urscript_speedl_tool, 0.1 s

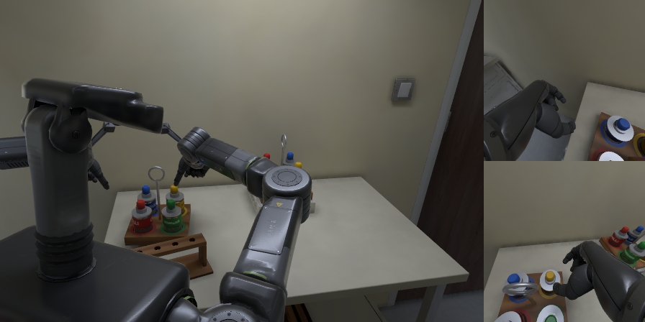R -168 489 951, -43 89 17, 35 -1 94, 30, tips 15 16 124, 15 78 126, 6 44 74, -10 40 66, -22 40 59. L -401 481 894, 27 90 34, 79 0 -61, 29, tips 15 -16 125, 15 -77 126, 7 -44 74, -10 -40 66, -21 -39 60. Base. Camera 649, 1 41 91, 100 -3 0

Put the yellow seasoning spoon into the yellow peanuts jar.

speedl(in_tool([-0.180, 0.031, -0.108, -0.30, -0.01, 0.56]), a=5) # right
rq_move(175) # right
set_thumb([0.000, 0.000, 0.000]) # right
set_index([0.000, 0.000, 0.000]) # right
set_middle([0.000, 0.000, 0.000]) # right
set_ring([0.000, 0.000, 0.000]) # right
set_little([0.000, 0.000, 0.000]) # right
speedl(in_tool([0.002, 0.003, -0.001, 0.00, 0.00, 0.00]), a=5) # left
rq_move(178) # left
set_thumb([0.000, 0.000, 0.000]) # left
set_index([0.000, 0.000, 0.000]) # left
set_middle([0.000, 0.000, 0.000]) # left
set_ring([0.000, 0.000, 0.000]) # left
set_little([0.000, 0.000, 0.000]) # left
set_base([0.000, 0.000, 0.00])
